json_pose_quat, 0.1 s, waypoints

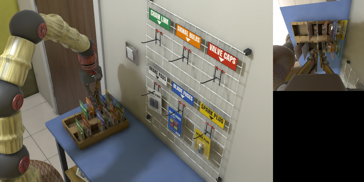R 428 358 171, 3 -17 -99, 98 20 0, 6. Base. Camera 133 -851 1249, 29 71 -64, 92 -39 -1
{"arm": {"position": [0.428, 0.358, 0.171], "rotation": [0.067, 0.630, 0.772, -0.055], "gripper": 0.006}, "base": [0.000, 0.000, 0.000]}

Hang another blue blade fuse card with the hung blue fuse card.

{"arm": {"position": [0.427, 0.357, 0.151], "rotation": [0.065, 0.630, 0.772, -0.053], "gripper": 0.017}}
